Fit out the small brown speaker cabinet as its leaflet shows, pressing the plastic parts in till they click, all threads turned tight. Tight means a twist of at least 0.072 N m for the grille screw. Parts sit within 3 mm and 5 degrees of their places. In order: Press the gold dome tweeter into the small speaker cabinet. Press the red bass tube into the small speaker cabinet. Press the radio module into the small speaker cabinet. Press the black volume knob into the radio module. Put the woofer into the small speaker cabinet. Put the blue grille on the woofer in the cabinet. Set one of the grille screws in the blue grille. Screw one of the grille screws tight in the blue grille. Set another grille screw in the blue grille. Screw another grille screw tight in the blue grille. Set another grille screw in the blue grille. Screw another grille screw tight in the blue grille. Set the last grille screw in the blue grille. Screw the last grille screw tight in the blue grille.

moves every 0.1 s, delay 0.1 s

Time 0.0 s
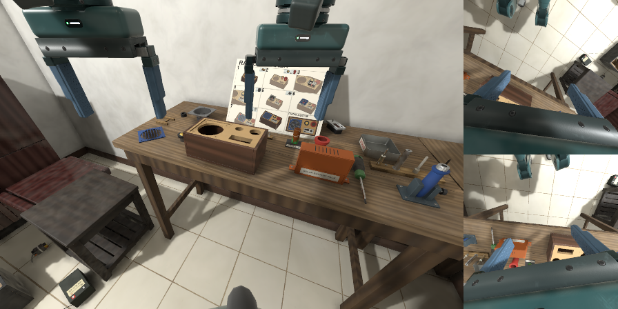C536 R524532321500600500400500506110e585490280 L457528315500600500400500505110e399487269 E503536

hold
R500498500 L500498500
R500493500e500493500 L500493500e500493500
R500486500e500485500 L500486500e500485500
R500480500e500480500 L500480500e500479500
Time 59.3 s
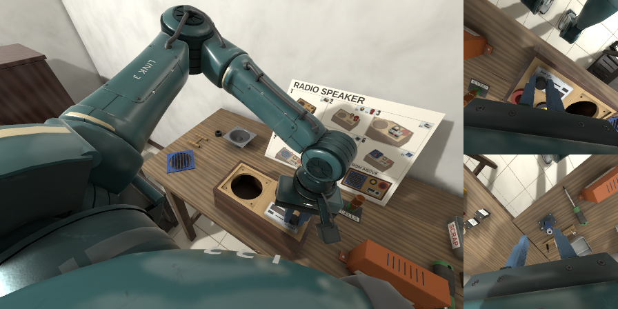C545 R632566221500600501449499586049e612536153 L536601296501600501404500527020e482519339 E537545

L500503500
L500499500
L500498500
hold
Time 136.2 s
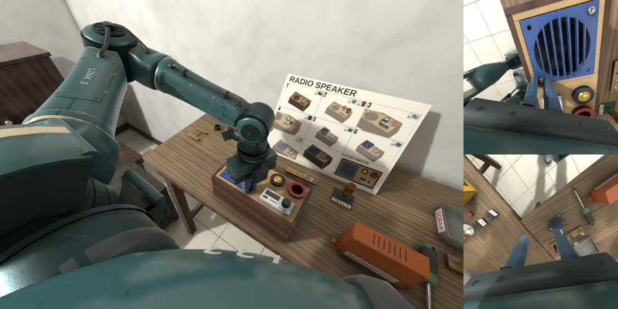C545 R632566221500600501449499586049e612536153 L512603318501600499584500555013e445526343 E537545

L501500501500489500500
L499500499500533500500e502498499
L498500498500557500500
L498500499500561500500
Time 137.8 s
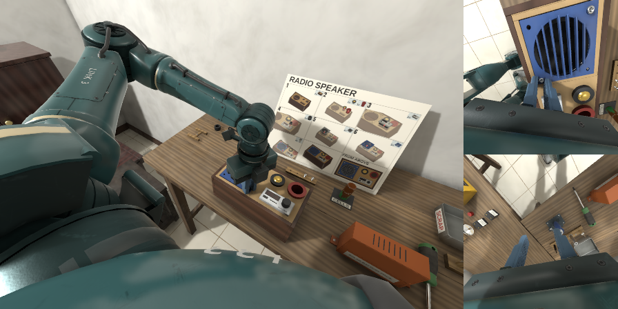C545 R632566221500600501449499586049e612536153 L512603318501600500584500554013e445526343 E537545

L501500500500488500500
L499500499500534500500
L498500499500556500500e498500500
L497500499501561500500
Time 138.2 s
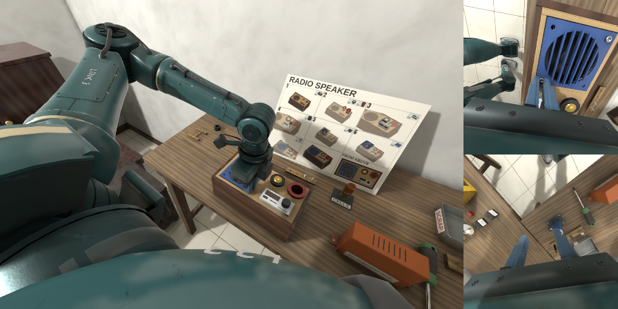C545 R632566221500600501449499586049e612536153 L512603318501600500572500570008e445526343 E537545

L497500500501561500500e498498499
L497500500500561500500
L497500501500560500500e498498499
L498500501501552500510
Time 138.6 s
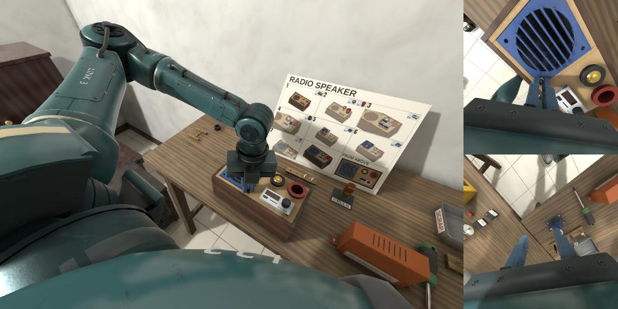C545 R632566221500600501449500586049e612536153 L511603318500600500599500488008e444525343 E537545

L500500501501512500505
L502500500500467500500
L502500499499444500500e503498500
L502500499499439500500
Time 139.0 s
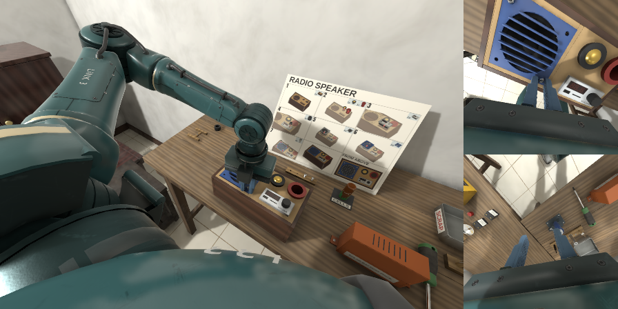C545 R632566221500600501449499586049e612536153 L511603318500600500595500469013e444526343 E537545

L503500500500439500500
L503500501500439500500
L503500502499439500500e502499500
L502500502499443500500
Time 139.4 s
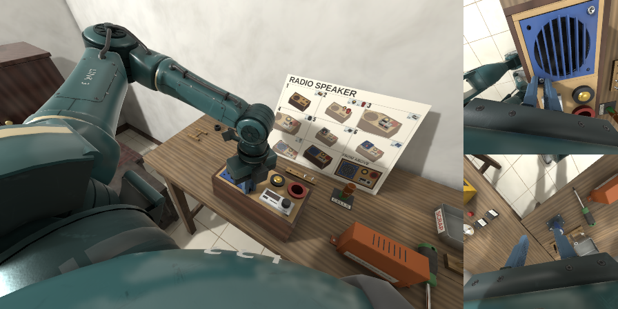C545 R632566221500600501449500586049e612536153 L512603318501600500584499554013e445526343 E537545

L501500501500464500500
L500500500500487500500
hold
hold
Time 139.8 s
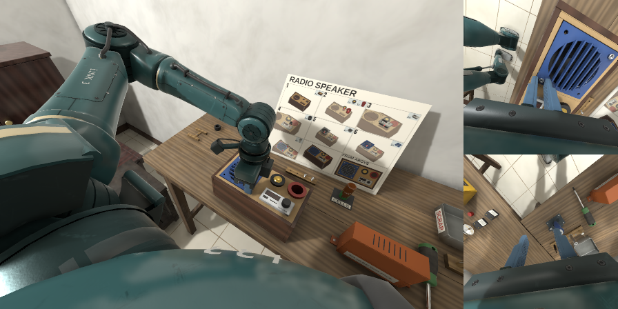C545 R632566221500600501449499586049e612536153 L513603319501600500543500590013e445526343 E537545

L499500500500525500487
L499500499500549500500e499497500
L498500498501559500500
L498500499501560500500
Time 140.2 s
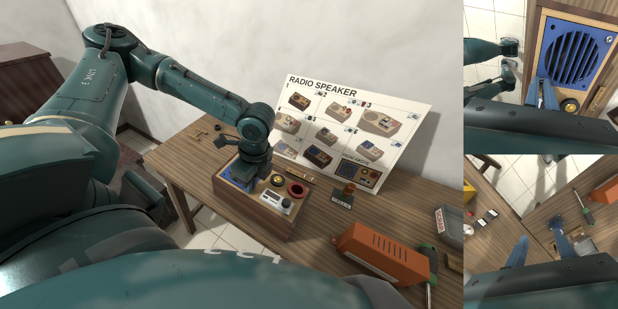C545 R632566221500600501449499586049e612536153 L512603318501600499572500570008e445525343 E537545

L497500499500561500500
L497500500500561500500e498497499
L497500501501561500500
L498500501501553499510
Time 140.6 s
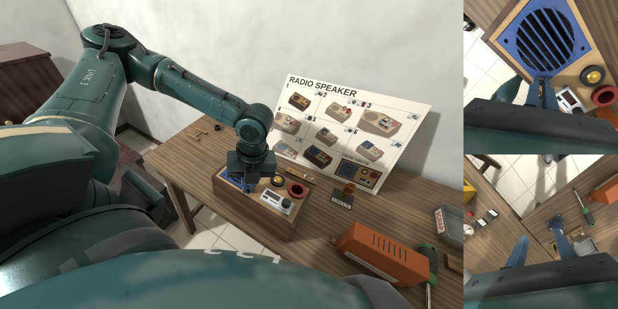C545 R632566221500600501449500586049e612536153 L511603318500600499599500488008e444525343 E537545

L500499501500512500505
L501500500500467500500e502499500
L502500499500443500500
L503500499500439500500
